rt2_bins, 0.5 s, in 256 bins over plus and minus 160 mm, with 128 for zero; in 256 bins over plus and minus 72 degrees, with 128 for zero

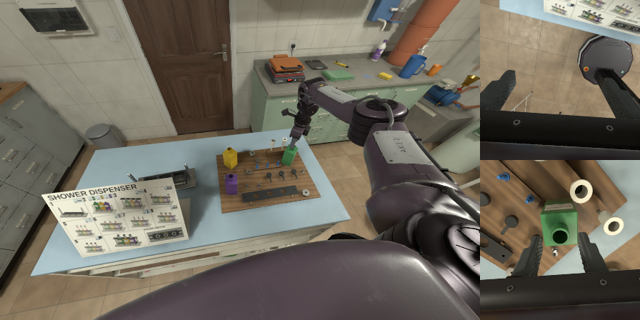R 589 -455 167, 0 0 -100, 65 -76 0, 45. L 326 485 457, 0 0 -100, 0 -100 0, 110. Base. Head -17 52. Camera 128 -22 754, 59 -18 -79, -30 -95 0

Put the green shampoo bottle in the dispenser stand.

0 128 128 114 128 128 128 151 128 128 128 128 128 128 0 128 128 128 128 128
